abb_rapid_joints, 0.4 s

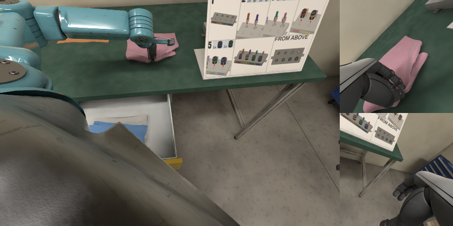R joints 89 61 -80 133 53 -81 71, 468 -216 956, 0 0 -100, 100 4 0, 56, tips 15 10 125, 21 81 126, 4 81 125. L joints 68 75 -72 117 39 -82 93, 481 431 874, 1 0 -100, -69 -72 -1, 0, tips 17 -45 122, 25 -54 125, 5 -52 123. Torso joints 260. Base. Head 40 60. Camera 138 43 1298, 38 32 -87, 64 -76 0
T_ROB_R: MoveAbsJ [89.1,60.8,-79.7,132.9,52.5,-81.0,70.7], vmax, fine, tool0;
T_ROB_R: g_MoveTo 56.0;
T_ROB_R: Set_thumb [15.4,9.8,124.6];
T_ROB_R: Set_index [20.7,80.7,125.5];
T_ROB_R: Set_middle [4.3,80.8,125.3];
T_ROB_L: MoveAbsJ [67.7,75.5,-71.9,117.1,39.3,-81.9,92.8], vmax, fine, tool0;
T_ROB_L: g_MoveTo 0.0;
T_ROB_L: Set_thumb [17.1,-44.9,122.4];
T_ROB_L: Set_index [25.1,-54.2,124.8];
T_ROB_L: Set_middle [4.8,-52.3,122.9];
Set_torso [260.3];
Set_base [0.0,0.0,0.0];
Set_head [40.2,60.1];

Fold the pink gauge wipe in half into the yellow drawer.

T_ROB_R: MoveAbsJ [87.8,68.3,-80.4,128.4,53.4,-73.0,62.7], vmax, fine, tool0;
T_ROB_R: g_MoveTo 45.5;
T_ROB_R: Set_thumb [15.4,17.5,124.6];
T_ROB_R: Set_index [20.7,74.9,125.3];
T_ROB_R: Set_middle [4.3,76.8,125.0];
T_ROB_L: MoveAbsJ [65.4,75.9,-72.5,129.2,37.1,-89.8,101.5], vmax, fine, tool0;
T_ROB_L: g_MoveTo 0.3;
T_ROB_L: Set_thumb [19.0,-66.6,111.4];
T_ROB_L: Set_index [20.1,-38.8,117.5];
T_ROB_L: Set_middle [4.9,-48.8,121.2];
Set_torso [261.6];
Set_head [40.0,60.1];
